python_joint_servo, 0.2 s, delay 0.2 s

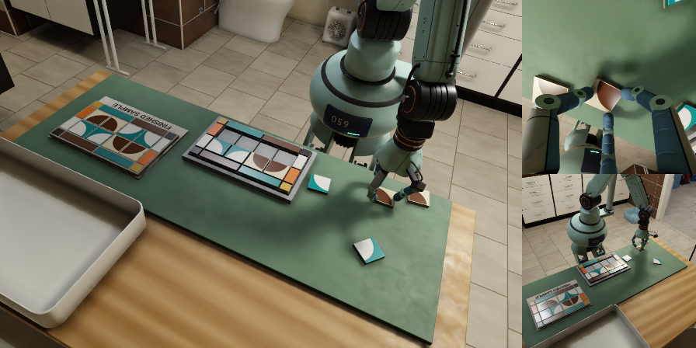R joints -22 21 119 -7 31 116, 370 157 885, 0 0 -100, 3 -100 0, 45, tips 0 -34 146, 25 13 147, -26 13 147. Torso joints 260. Base. Camera 1034 91 1516, -65 -23 -72, -42 90 9
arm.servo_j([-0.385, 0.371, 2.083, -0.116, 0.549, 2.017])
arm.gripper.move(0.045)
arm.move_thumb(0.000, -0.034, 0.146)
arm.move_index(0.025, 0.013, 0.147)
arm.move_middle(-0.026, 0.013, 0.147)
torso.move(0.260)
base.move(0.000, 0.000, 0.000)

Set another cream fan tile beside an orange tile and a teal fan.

arm.servo_j([-0.385, 0.373, 2.083, -0.113, 0.545, 2.014])
arm.gripper.move(0.009)
arm.move_thumb(0.000, -0.021, 0.142)
arm.move_index(0.005, 0.003, 0.139)
arm.move_middle(-0.006, 0.004, 0.139)
